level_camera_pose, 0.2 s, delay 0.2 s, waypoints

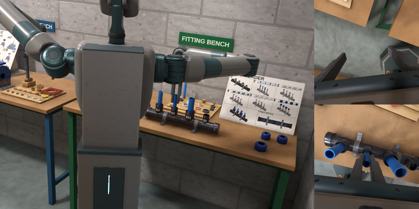R 145 579 1621, 0 100 0, 96 0 -28, 19. L -621 539 1746, 0 100 0, 100 0 6, 128. Base. Camera 717, 3 35 94, 100 -8 0
R536645655500600500596500472019 L345635686500600500600500506128 B500500500

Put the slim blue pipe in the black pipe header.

R536645655500600500596500471036 L345635687
